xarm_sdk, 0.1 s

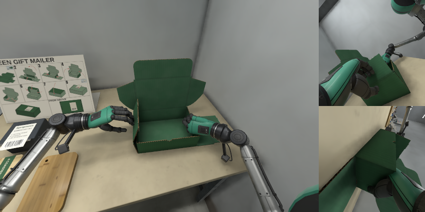R 477 -229 55, 91 -7 -40, 7 100 -1, 0, tips 14 39 125, 23 52 125, 6 52 124, -10 43 56, -22 42 51. L 445 53 106, 5 -74 -67, -4 67 -74, 37, tips 15 -21 125, 21 -73 125, 4 -73 125, -13 -74 122, -27 -75 109. Base. Head -10 38. Camera 116 -13 504, 72 -14 -68, -17 -98 1
right.set_servo_cartesian([477.0, -228.8, 54.9, -178.3, 66.4, 177.3])
right.set_gripper_position(0)
right.move_thumb(14.0, 39.5, 124.5)
right.move_index(23.1, 51.8, 125.5)
right.move_middle(6.1, 52.1, 124.1)
right.move_ring(-10.3, 43.0, 56.0)
right.move_little(-21.9, 41.6, 50.6)
left.set_servo_cartesian([445.1, 53.1, 106.2, -131.9, 0.2, -176.7])
left.set_gripper_position(328)
left.move_thumb(14.7, -20.8, 124.6)
left.move_index(21.2, -72.9, 125.1)
left.move_middle(4.0, -72.9, 125.1)
left.move_ring(-12.6, -73.7, 121.7)
left.move_little(-27.4, -75.3, 109.1)
base.move(0.0, 0.0, 0.0)
head.move(-9.9, 38.4)

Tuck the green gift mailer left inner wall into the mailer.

right.set_servo_cartesian([478.1, -228.9, 46.1, -178.3, 69.2, 178.0])
right.move_thumb(18.2, 66.1, 112.8)
right.move_index(20.2, 39.1, 120.1)
right.move_middle(5.3, 43.1, 118.9)
right.move_ring(-10.4, 43.2, 55.9)
right.move_little(-21.4, 41.6, 50.5)
left.set_servo_cartesian([445.7, 25.2, 100.7, -137.2, 0.4, -176.7])
left.set_gripper_position(329)
left.move_thumb(14.5, -21.0, 124.9)
left.move_index(21.1, -73.0, 125.5)
left.move_middle(4.0, -73.0, 124.6)
left.move_ring(-12.6, -74.3, 121.7)
left.move_little(-27.4, -76.1, 109.4)
base.move(0.1, 0.0, 0.0)
head.move(-10.0, 38.3)
